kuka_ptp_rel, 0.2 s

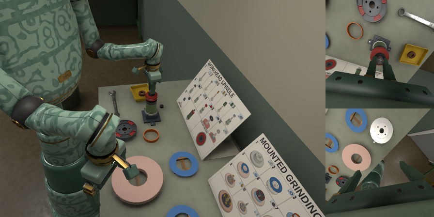R joints 30 -9 10 89 97 158 100, 468 -238 279, 0 0 -100, 0 -100 0, 110. L joints 2 7 3 106 59 -137 94, 343 296 179, 0 1 -100, -70 72 1, 18. Torso joints 605. Base. Camera 684 -469 811, -25 70 -67, 92 39 6

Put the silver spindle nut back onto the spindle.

R: PTP_REL {A1 -0.03, A2 -0.03, A3 -0.05, A4 0.07, A5 -0.12, A6 0.10, A7 -0.06}
L: PTP_REL {A1 0.13, A2 6.02, A3 -4.99, A4 -0.17, A5 4.98, A6 2.03, A7 -18.61}
L: GRIP(0.4)
